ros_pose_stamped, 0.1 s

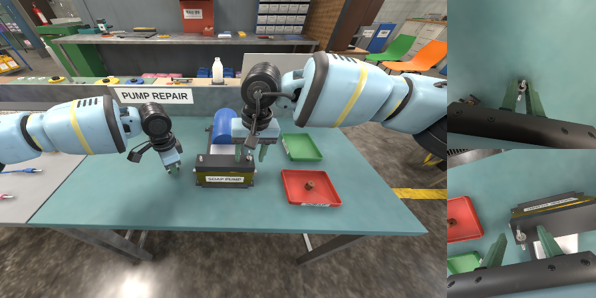R 513 -76 111, 0 -1 -100, 2 100 -1, 57. L 539 176 14, -1 0 -100, 85 53 -1, 16. Base. Head 0 45. Camera 219 0 437, 71 0 -71, 0 -100 0
right_pose: {position: {x: 0.5129, y: -0.0758, z: 0.1107}, orientation: {x: -0.011, y: -1.000, z: 0.005, w: 0.001}}
right_gripper: {position: 0.0571}
left_pose: {position: {x: 0.5387, y: 0.1762, z: 0.0136}, orientation: {x: -0.484, y: -0.875, z: 0.000, w: 0.005}}
left_gripper: {position: 0.0161}
base: {forward: 0.0000, left: 0.0000, turn_left: 0.000}
head: {pan: 0.001, tilt: 0.784}

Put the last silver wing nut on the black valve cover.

right_pose: {position: {x: 0.5125, y: -0.0758, z: 0.1107}, orientation: {x: -0.011, y: -1.000, z: 0.006, w: 0.001}}
right_gripper: {position: 0.0721}
left_pose: {position: {x: 0.5389, y: 0.1764, z: 0.0138}, orientation: {x: -0.484, y: -0.875, z: 0.000, w: 0.005}}
left_gripper: {position: 0.0000}
